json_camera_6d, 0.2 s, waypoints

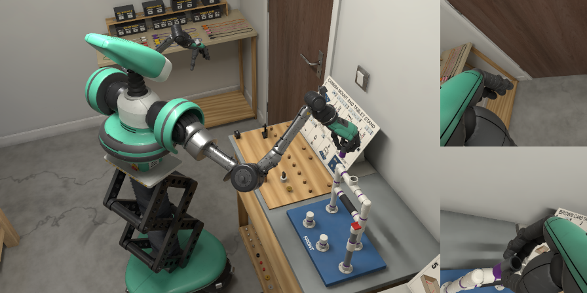R 418 2 1361, 10 74 66, 96 9 -25, 12, tips 15 34 123, 23 61 125, 5 62 125, -10 43 56, -22 42 51. L -98 -410 1964, 7 75 66, -63 55 -55, 96, tips 15 12 123, 21 -106 124, 4 -106 125, -13 -107 122, -28 -104 102. Base. Camera 1298, -7 -75 -66
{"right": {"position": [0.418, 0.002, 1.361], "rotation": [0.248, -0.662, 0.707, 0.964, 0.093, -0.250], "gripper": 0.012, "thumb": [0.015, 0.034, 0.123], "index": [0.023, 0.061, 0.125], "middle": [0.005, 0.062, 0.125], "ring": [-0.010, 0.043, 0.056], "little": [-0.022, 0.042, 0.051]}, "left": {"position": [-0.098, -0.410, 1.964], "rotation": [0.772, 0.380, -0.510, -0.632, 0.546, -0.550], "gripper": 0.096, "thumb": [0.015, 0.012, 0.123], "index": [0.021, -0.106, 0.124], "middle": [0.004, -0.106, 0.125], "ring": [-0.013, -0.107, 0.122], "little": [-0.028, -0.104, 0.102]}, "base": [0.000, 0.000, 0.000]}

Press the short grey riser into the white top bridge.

{"right": {"position": [0.433, 0.014, 1.311], "rotation": [0.247, -0.655, 0.714, 0.963, 0.082, -0.258], "gripper": 0.000, "thumb": [0.017, 0.052, 0.117], "index": [0.022, 0.052, 0.121], "middle": [0.005, 0.052, 0.120], "ring": [-0.010, 0.043, 0.056], "little": [-0.021, 0.041, 0.052]}, "left": {"position": [-0.098, -0.410, 1.964], "rotation": [0.772, 0.380, -0.510, -0.632, 0.546, -0.550], "gripper": 0.096, "thumb": [0.015, 0.012, 0.123], "index": [0.021, -0.106, 0.124], "middle": [0.004, -0.106, 0.125], "ring": [-0.013, -0.107, 0.122], "little": [-0.028, -0.104, 0.102]}, "base": [0.000, 0.000, 0.000]}
